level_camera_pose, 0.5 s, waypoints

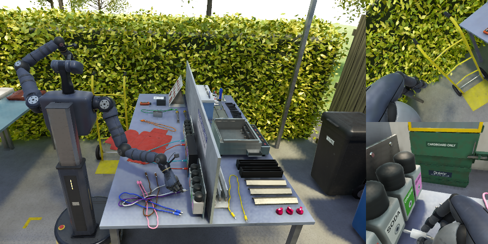R 32 1008 1096, 61 79 1, 2 0 -100, 1, tips 15 36 124, 16 57 125, 7 45 62, -10 43 56, -22 42 50. L -887 492 1928, 0 100 0, 6 0 -100, 96, tips 15 12 123, 21 -106 124, 4 -106 125, -13 -107 122, -28 -104 102. Base. Camera 1081, 2 45 89, 100 -4 0
R508752524561579501502500400001t500500500i500500500m500500500r500500500l500500500 L278623732500600500506500400096t500500500i500500500m500500500r500500500l500500500 B500500500

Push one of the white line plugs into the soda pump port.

R509752524560580502504499400000t502514495i502486495r500499500l500501500
